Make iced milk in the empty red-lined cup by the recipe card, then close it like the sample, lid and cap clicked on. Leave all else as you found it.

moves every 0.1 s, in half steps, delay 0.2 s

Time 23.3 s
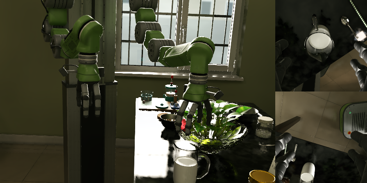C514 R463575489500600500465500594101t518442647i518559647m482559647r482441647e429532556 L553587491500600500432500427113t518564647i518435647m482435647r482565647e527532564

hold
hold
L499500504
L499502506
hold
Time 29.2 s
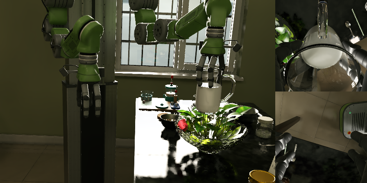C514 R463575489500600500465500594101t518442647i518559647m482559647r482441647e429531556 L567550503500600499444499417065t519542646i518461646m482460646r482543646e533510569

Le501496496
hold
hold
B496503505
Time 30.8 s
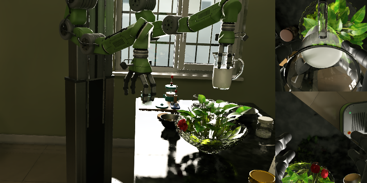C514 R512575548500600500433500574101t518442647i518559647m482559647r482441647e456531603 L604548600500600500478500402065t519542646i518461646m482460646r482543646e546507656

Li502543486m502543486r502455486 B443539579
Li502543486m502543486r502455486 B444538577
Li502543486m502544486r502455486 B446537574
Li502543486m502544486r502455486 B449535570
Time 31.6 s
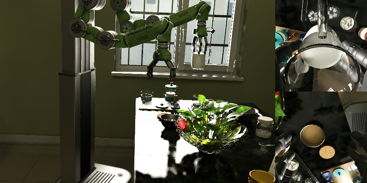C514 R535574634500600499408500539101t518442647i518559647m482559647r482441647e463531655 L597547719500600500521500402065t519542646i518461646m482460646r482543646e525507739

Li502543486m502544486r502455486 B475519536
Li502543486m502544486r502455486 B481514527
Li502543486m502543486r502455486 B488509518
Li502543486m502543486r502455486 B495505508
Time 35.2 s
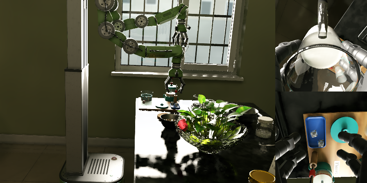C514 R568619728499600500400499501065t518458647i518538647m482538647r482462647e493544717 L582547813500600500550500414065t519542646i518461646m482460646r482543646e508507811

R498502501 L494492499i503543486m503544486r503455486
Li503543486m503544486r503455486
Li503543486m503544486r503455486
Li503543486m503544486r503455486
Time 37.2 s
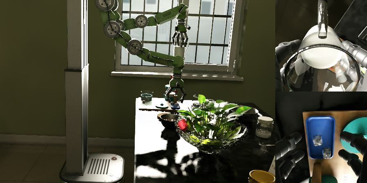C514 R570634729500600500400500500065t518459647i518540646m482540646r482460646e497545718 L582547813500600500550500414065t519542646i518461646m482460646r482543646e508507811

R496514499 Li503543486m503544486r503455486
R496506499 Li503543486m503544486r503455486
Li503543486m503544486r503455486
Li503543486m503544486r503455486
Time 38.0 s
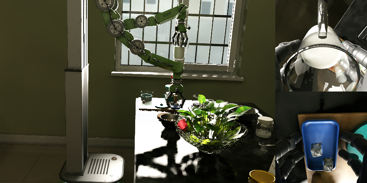C514 R570641729500600500400500500065t518459647i518540646m482540646r482460646e500545718 L582547813500600500550500414065t519542646i518461646m482460646r482543646e508507811

R496496499 Li503543486m503544486r503455486
Li503543486m503544486r503455486
Li503543486m503544486r503455486
Li503543486m503544486r503455486
Li503543486m503544486r503455486
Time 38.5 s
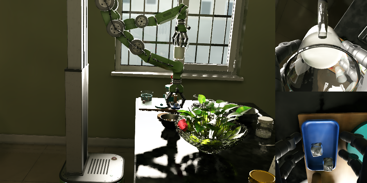C514 R570641729500600500400500500065t518459647i518540646m482540646r482460646e500545718 L582547813500600500550500414065t519542646i518461646m482460646r482543646e508507811

Rt500502499i500498500m500498500r500502500 Li503543486m503544486r503455486
Rt500505499i500495500m500495500r500505500 Li503543486m503544486r503455486
Rt500505500 Li503543486m503544486r503455486
Rt500505500i500495500m500495500r500505500 Li503543486m503544486r503455486
Rt500501500i500498500m500498500r500502500 Li503543486m503544486r503455486
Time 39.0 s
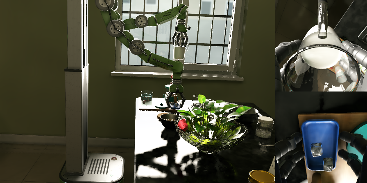C514 R570641729500600500400500500060t518462646i518538646m482538646r482462646e500545718 L582547813500600500550500414065t519542646i518461646m482460646r482543646e508507811

Rt500506499i500490499m500490499r500510499 Li503543486m503544486r503455486
Rt500511498i500482497m500482497r500517497 Li503543486m503544486r503455486
Rt500515497i500478495m500478495r500522495 Li503543486m503544486r503455486
R496496499 Li503543486m503544486r503455486
R496490499i500480495m500480495 Li503543486m503544486r503455486
R494482499 Li503543486m503544486r503455486
R491468496498494500500 Li504543486m503544486r503455486
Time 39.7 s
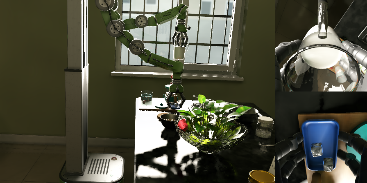C514 R570640729500600500400500500055t518464646i518535646m482535646r482464646e500545718 L582547813500600500550500414065t519542646i518461646m482460646r482543646e508507811

R483452492496486499500 Li504543486m504544486r504455486
R473440485492476498500 Li504543486m504544486r504455486
R460434478490466498500 Li504543486m504544486r504455485
R454430477488460497500 Li504543486m504544486r504455485
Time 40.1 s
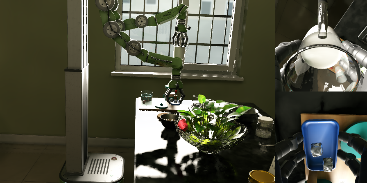C514 R568633728501600498400501493055t518464646i518535646m482535646r482464646e495546718 L582547813500600500550500414065t519542646i518461646m482460646r482543646e508507811

R453430475488458499500 Li504543486m504544486r504455486
R453438475488456497500 Li504543486m504544486r504455486
R451448472486454497500e439492490 Li504543486m504544486r504455485
R451460472487454495500e437492489 Li504543486m504544486r504455485
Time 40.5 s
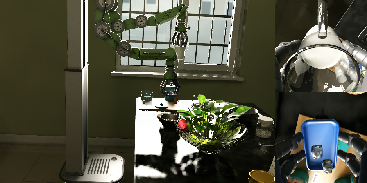C514 R559618723506599491407502463055t518464646i518535646m482535646r482464646e481548716 L582547813500600500550500414065t519542646i518461646m482460646r482543646e508507811

R451470474489456493500 Li504543486m504544486r504455485
R453476475489458493500 Li504543486m504544486r504455485
R456480475489462493500 Li504543486m504544486r504455485
R466484480493470496500 Li504543486m504544486r504455485
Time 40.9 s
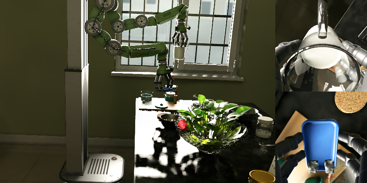C514 R548609716516598485427501431055t518464646i518535646m482535646r482464646e461547712 L582547813500600500550500414065t519542646i518461646m482460646r482543646e508507811

R476490486495480497500 Li504543486m504544486r504455485
R489494493 Li504543486m504544486r504455485
R494498499500498500500 Li504543486m504544486r504455485
Li504543486m504544486r504455485
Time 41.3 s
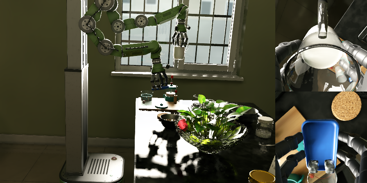C514 R543607713521596484439500420055t518464646i518535646m482535646r482464646e453547711 L582547813500600500550500414065t519542646i518461646m482460646r482543646e508507811

Li504543486m504544486r504455485
Li504543486m504544486r504455485
Li504543486m504544486r504455485
Li504543486m504544486r504455485
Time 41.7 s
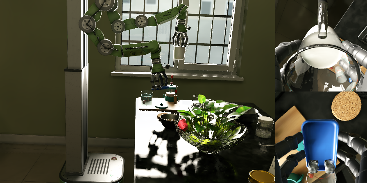C514 R543607713521597485440500420055t518464646i518535646m482535646r482464646e453547711 L582547813500600500550500414065t519542646i518461646m482460646r482543646e508507811

R498500500 Li504543486m504544486r504455485
Li504543486m504544486r504455485
Li504543486m504544486r504455485
Li504543486m504544486r504455485
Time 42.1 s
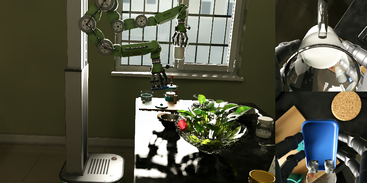C514 R543607713521597485440500420055t518464646i518535646m482535646r482464646e453547711 L582547813500600500550500414065t519542646i518461646m482460646r482543646e508507811

R496498499 Li504543486m504544486r504455485
R494498501499500498500 Li504543486m504544486r504455485
R486498505495500495500 Li504543486m504544486r504455485
R476500515492500490500 Li504543486m504544486r504455485
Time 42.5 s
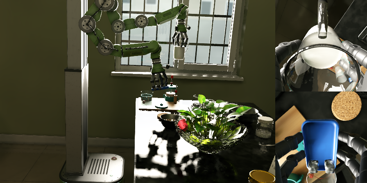C514 R543607714521597484439500420055t518464646i518535646m482535646r482464646e453547711 L582547813500600500550500414065t519542646i518461646m482460646r482543646e508507811

R463500526486500482500 Li504543486m504544486r504455485
R453500532481500475500 Li504543486m504544486r504455485
R453500532478500470500 Li504543486m504544486r504455485
R459500527475500467500 Li504543486m504544486r504455485
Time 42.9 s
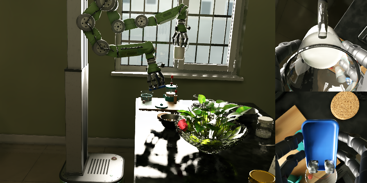C514 R536607718533591474439500420055t518464646i518535646m482535646r482464646e442548707 L582547813500600500550500414065t519542646i518461646m482460646r482543646e508507811

R469500519473500465500 Li504543486m504544486r504455485
R478500513474500463500 Li504543486m504544486r504455485
R481500512474500463500 Li504543486m504544486r504455485
R483498512474500463500 Li504543486m504544486r504455485
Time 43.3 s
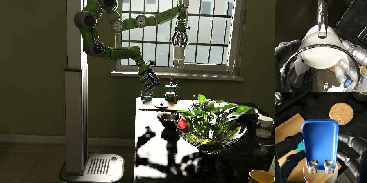C514 R530607723552575460439499420055t518464646i518535646m482535646r482464646e438548701 L582547813500600500550500414065t519542646i518461646m482460646r482543646e508507811

R481498512473500465500 Li504543486m504544486r504455485
R481500512473500465500 Li504543486m504544486r504455485
R483500512477500468500 Li504543486m504544486r504455485
R483502512478500470500 Li504543486m504544486r504455485
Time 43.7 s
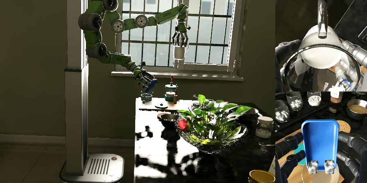C514 R527606725571545446439500420055t518464646i518535646m482535646r482464646e443552698 L582547813500600500550500414065t519542646i518461646m482460646r482543646e508507811

R484502509480500473500 Li504543486m504544486r504455485
R484502509479500475500 Li504543486m504544486r504455485
R486504509481500475500 Li504543486m504544486r504455485
R486504509483500477500 Li504543486m504544486r504455485
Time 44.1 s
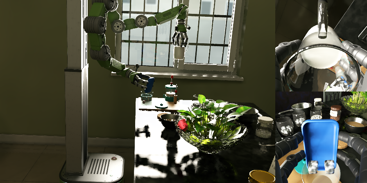C514 R524606727578522441440500420055t518464646i518535646m482535646r482464646e447554702 L582547813500600500550500414065t519542646i518461646m482460646r482543646e508507811

R486502507484500480500 Li504543486m504544486r504455485
R488502507486500482500 Li504543486m504544486r504455485
R491502504491502488500 Li504543486m504544486r504455485
R494500501496502493500 Li504543486m504544486r504455485
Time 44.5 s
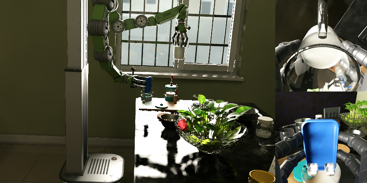C514 R522606729580501440440499420055t518464646i518535646m482535646r482464646e450557710 L582547813500600500550500414065t519542646i518461646m482460646r482543646e508507811

Li504543486m504544486r504455485
Li504543486m504544486r504455485
Li504543486m504544486r504455485
Li504543486m504544486r504455485
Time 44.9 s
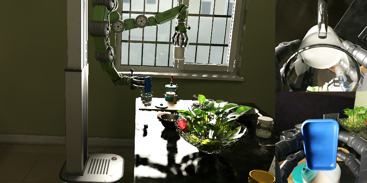C514 R521606730579495439439500421055t518464646i518535646m482535646r482464646e452558714 L582547813500600500550500414065t519542646i518461646m482460646r482543646e508507811

Li504543486m504544486r504455485
R501494496505500505500 Lt499472493i504543486m504544486r504455485
R506488491513500515500 Li504543486m504544486r504455485
R511482486520498527500 Li504543486m504544486r504455485
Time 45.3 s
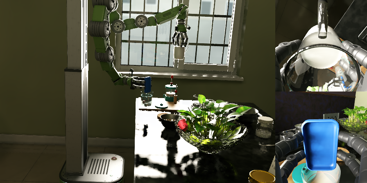C514 R522606730579498439439500421055t518464646i518535646m482535646r482464646e451557713 L582547813500600500550500414065t519542646i518461646m482460646r482543646e508507811

R516480483527498535500 Li504543486m504544486r504455485
R519478480530500540500 Li504543486m504544486r504455485
R523480479532500540500 Li504543486m504544486r504455485
R525482479532500540500 Li504543486m504544486r504455485
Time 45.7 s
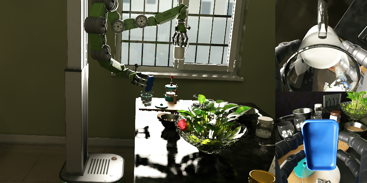C514 R526603726576529442440499420055t518464646i518535646m482535646r482464646e445553700 L582547813500600500550500414065t519542646i518461646m482460646r482543646e508507811

R525486481532500540500 Li504543486m504544486r504455485
R524490483532502540500 Li504543486m504544486r504455485
R528496486532508538500 Li504543486m504544486r504455485
R539504493532516532500 Li504543486m504544486r504455485
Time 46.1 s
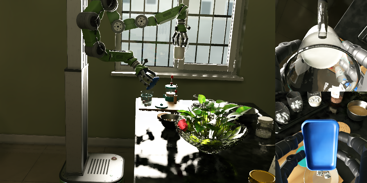C514 R531602723563560451439500421055t518464646i518535646m482535646r482464646e440549697 L582547813500600500550500414065t519542646i518461646m482460646r482543646e508507811

R549512501531526528500 Li504543486m504544486r504455485
R557520509529536525500 Li504543486m504544486r504455485
R563526513528542523500 Li504543486m504544486r504455485
R563532513526544518500 Li505543486m504544486r504455485
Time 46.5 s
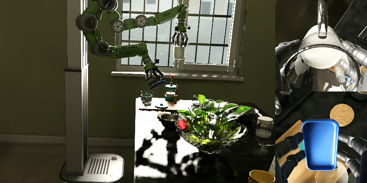C514 R540604722539583461428502431055t518464646i518535646m482535646r482464646e445549707 L582547813500600500550500414065t519542646i518461646m482460646r482543646e508507811

R561540512529544517500 Li505543486m505544486r504455485
R559552510530542513500 Li505543486m505544486r504455485
R557562509531540509500 Li505543486m505544486r505455485
R557572509531540507500 Li505543486m505544486r505455485
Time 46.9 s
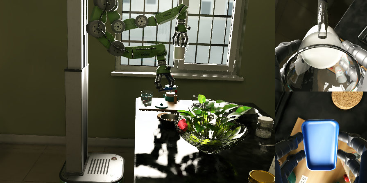C514 R555615726512595473407501463055t518464646i518535646m482535646r482464646e474548718 L582548813500600500550500414065t519542646i518461646m482460646r482543646e508508811

R555576509530538505500 Li505543486m505544486r505455485
R550574507528534502500 Li505543486m505544486r505455485
R537564507522528501500 Li505543486m505544486r505455485
R520548503515518499500 Li505543486m505544486r505455485
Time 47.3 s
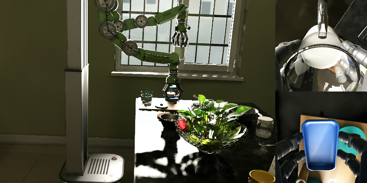C514 R566630728502599490401500488055t518464646i518535646m482535646r482464646e490547719 L582547813500600500550500414065t519542646i518461646m482460646r482543646e508508811

R506534501509508498500 Li505543486m505544486r505455485
R498522500 Li505543486m505544486r505455485
R496510501500500498500 Li505543486m505544486r505455485
Li505543486m505544486r505455485
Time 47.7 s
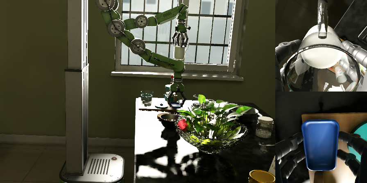C514 R571640729500600499400500500055t518464646i518535646m482535646r482464646e501544718 L582548813500600500550500414065t519542646i518461646m482460646r482543646e507507811

Li505543486m505544486r505455485
Li505543486m505544486r505455485
Li505543486m505544486r505455485
Rt500509498i500488498m500488498r500513498 Li505543486m505544486r505455485
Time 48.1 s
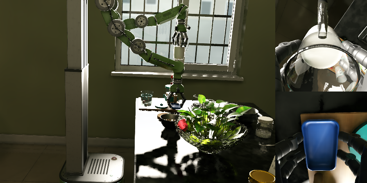C514 R571641729500600499400500500055t518464646i518535646m482535646r482464646e502544719 L582547813500600500550500414065t519542646i518461646m482460646r482543646e508507811

Rt500501500i500498500m500498500r500502500 Li505543486m505544486r505455485
Rt500499500i500501500m500501500r500499500 Li505543486m505544486r505455485
Rt500498500i500501500m500501500r500499500 Li505543486m505544486r505455485
Rt500498500i500502500m500502500r500498500 Li505543486m505544486r505455485
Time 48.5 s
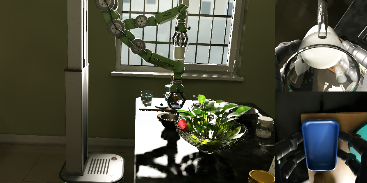C514 R571641729500600499400500500057t518463647i518536647m482536647r482463647e502544719 L582547813500600500550500414065t519542646i518461646m482460646r482543646e508507811

Rt500498500i500502500m500502500r500498500 Li505543486m505544486r505455485
Rr500498500 Li505543486m505544486r505455485
Ri500502500m500502500r500499500 Li505543486m505544486r505455485
R497494497 L495492495i505543486m505544486r505455485
R497488497 L491494484501504496500i505543486m505544486r505455485
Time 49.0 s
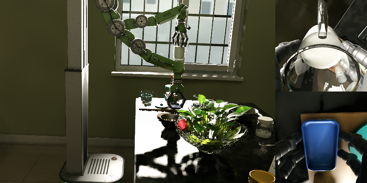C514 R571641729500600499400500500061t518461646i518538647m482538646r482461647e502544719 L582547813500600500550500414065t519542646i518461646m482460646r482543646e508507811

R495476497 L485502466502508492500i505543486m505544486r505455485e481514485
R491456496 L478516444503512486500i505543486m505544486r505455485e467532476
R484440490502500500500 L475524424504516482500i505543486m505544486r505455485e458548468
R476426480504500501500 L471528413505520481500i505543486m505544486r505455485e454556467
